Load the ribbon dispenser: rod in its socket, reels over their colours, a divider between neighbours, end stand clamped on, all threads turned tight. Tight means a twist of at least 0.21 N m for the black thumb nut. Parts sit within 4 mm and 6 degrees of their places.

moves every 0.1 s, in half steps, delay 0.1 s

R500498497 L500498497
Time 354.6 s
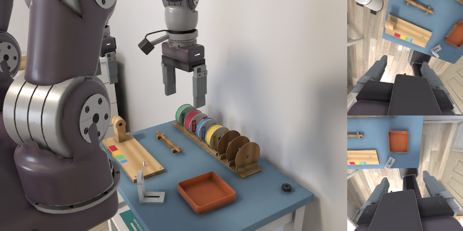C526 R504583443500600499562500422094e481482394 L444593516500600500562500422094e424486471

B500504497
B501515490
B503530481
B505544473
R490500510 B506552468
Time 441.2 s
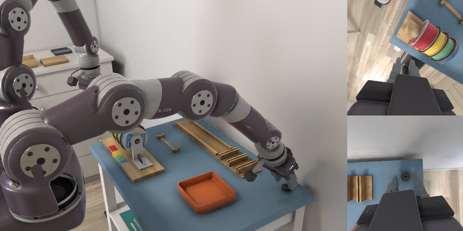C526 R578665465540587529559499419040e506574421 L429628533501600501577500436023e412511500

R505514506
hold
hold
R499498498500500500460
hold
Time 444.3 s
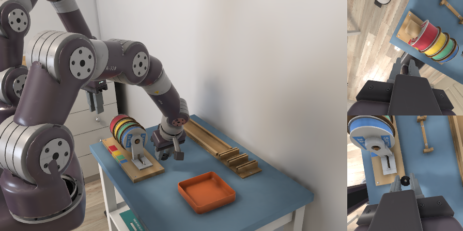C526 R483656498475587543586500551026e473555432 L429629533501600501577500436023e412512500

R417496522501462502500
R440498516501474502500
R467498507501484502500
R483498501
R494498499
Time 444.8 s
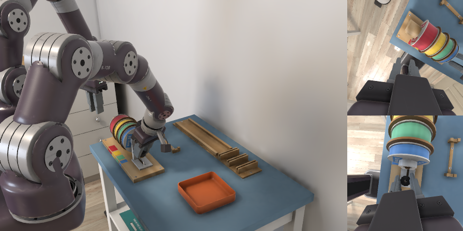C526 R467656503465587535570500571026e466556438 L429629533501600501577500436023e412512500

hold
hold
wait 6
R505500491
R510504484
R511506485
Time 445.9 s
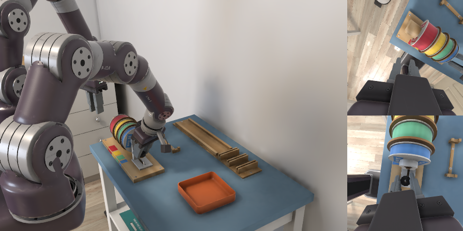C526 R467656502465587535570500571026e466556438 L429629533501600500577500436023e412512500

R506508492
R502510496
R499510498
R499510498
R500510497
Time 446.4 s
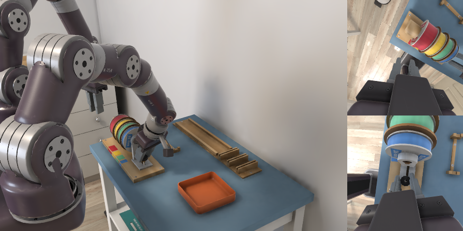C526 R469659501465587535570500571026e467558438 L429629533501600500577500436023e412512500

R500512497
R499514496
R499510498
hold
hold
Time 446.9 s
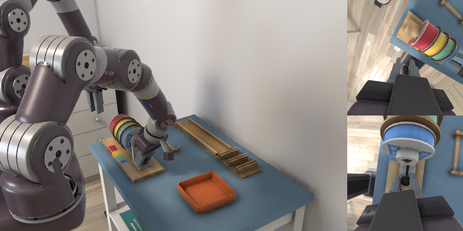C526 R469662501465587535570500571026e468560438 L429628533501600501577500436023e412512500

hold
R497502497500500500510
hold
R499500498
hold
R500498497499500498500
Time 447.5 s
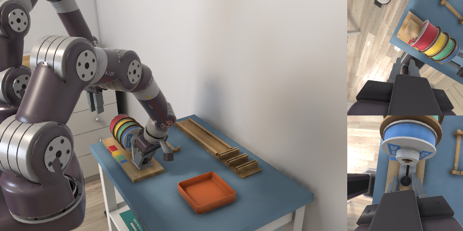C526 R468662501465587535570500571036e467561438 L429629533501600500577500436023e412512500

R499498496491500489500
R501500494481500480506
R502498496475500476500
R502500496474500475500
R502500496474500472500
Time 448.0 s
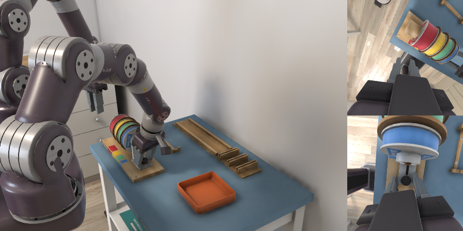C526 R469662500476595522570501571042e463557443 L429629533501600501577500436023e412512500

R503504495473500470500
R503504495474500472500
R503504495477494475500
R502500496486460483500
R502500496495422491500
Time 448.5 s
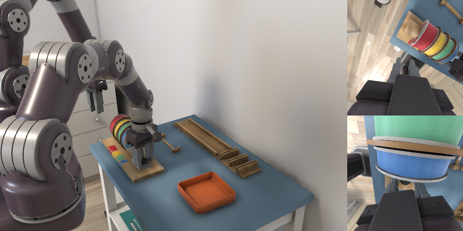C526 R470663500497600503569500572042e457558449 L429629533501600501577500436023e412512500

R501500494499402498500
R500498497500400500500
R499498498500400500500
R499498498502398499500
R499498498502398499500
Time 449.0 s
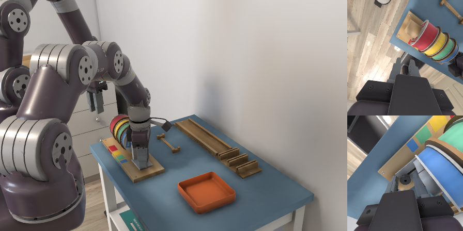C526 R470664500500600499495501600042e456559450 L429629533501600501577500436023e412512500

R499496498500400500500
R499498498500400500500
R500498497500404500500
R500498497500438500500
hold
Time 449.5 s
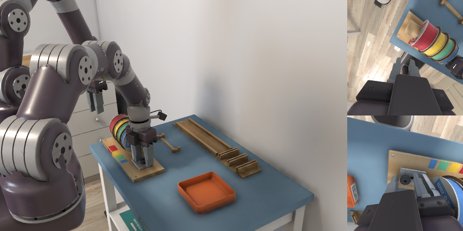C526 R470664500500600499415500553042e456559450 L429629533501600500577500436023e412512500

hold
hold
hold
hold
hold
